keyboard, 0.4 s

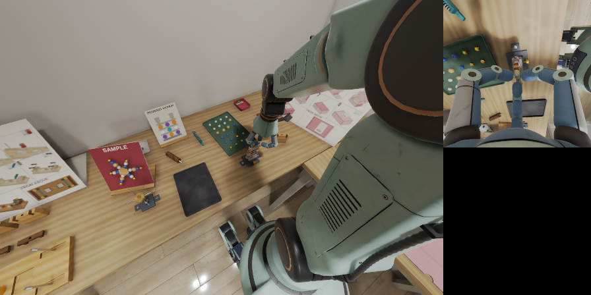R 155 488 362, 1 100 0, -18 0 -98, 16, tips 0 -16 132, 14 8 132, -13 8 132. Base. Head -28 55. Camera 605, 0 82 57, 100 0 0

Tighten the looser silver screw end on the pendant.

> f7 x9 thumb 0 4 0 index -4 -1 0 middle 4 -2 0
